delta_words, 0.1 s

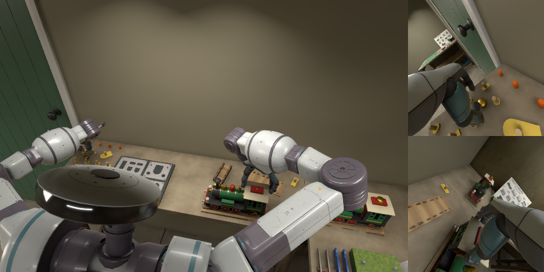R 240 959 804, -6 98 -20, 98 2 -20, 98, tips 22 0 154, 34 119 155, 9 119 155. L -656 1070 1128, -4 100 2, 92 4 -38, 20, tips 24 -30 134, 25 -87 135, 8 -54 93. Base. Camera 1115, 0 64 77, 100 -1 0

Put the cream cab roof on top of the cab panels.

R right 0 tipaway 0 close 13t500502500i500499500m500499500 L right 1 down 16 near 1 open 1t500500500i500500500m500500500 B500500500
